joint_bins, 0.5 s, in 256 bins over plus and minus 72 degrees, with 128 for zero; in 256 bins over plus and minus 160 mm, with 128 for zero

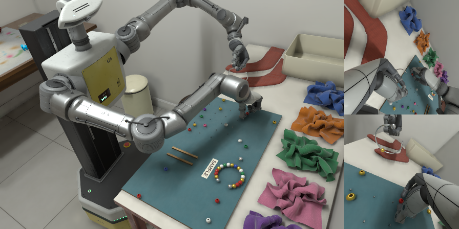R joints 79 18 -62 76 75 -59 4, 703 162 12, 1 1 -100, 39 92 2, 10, tips 17 32 122, 18 70 123, 7 47 80, -11 43 71. L joints 84 95 -84 110 143 -41 80, 603 308 139, 1 -98 -17, -58 -14 80, 1, tips 17 -39 134, 17 -63 135, 7 -49 68, -11 -47 60. Torso joints 513. Camera 888 -717 786, -41 64 -65, 89 45 -11

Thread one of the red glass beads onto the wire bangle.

128 128 128 128 128 128 128 11 128 131 128 129 124 128 128 128 128 128 128 128 128 128 128 128 128 128 128 0 128 128 128 128 128 128 128 128 128 128 128 128 128
